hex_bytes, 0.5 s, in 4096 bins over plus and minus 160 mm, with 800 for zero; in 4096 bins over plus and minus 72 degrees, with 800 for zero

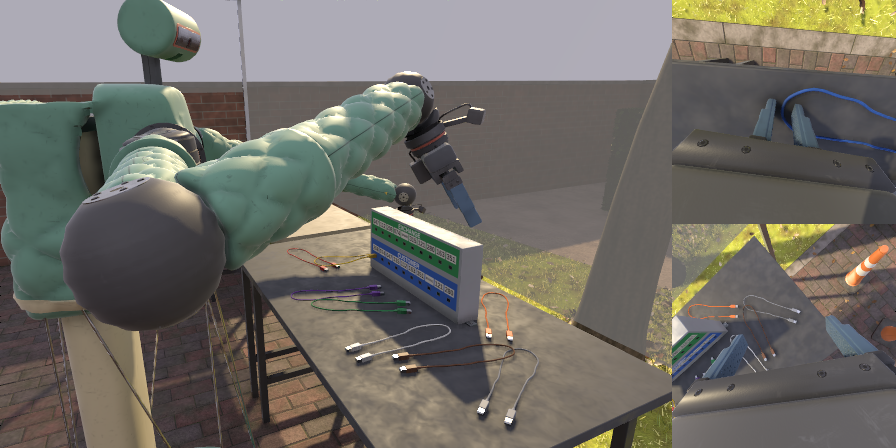R 216 188 733, 50 87 -3, -7 0 -100, 110. L 269 577 1678, 5 100 2, 27 0 -96, 24. Base. Camera 590, 0 28 96, 100 2 0

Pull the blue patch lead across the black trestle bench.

7FF8017FE8008008000007FD7FB802800800800FFF800800800
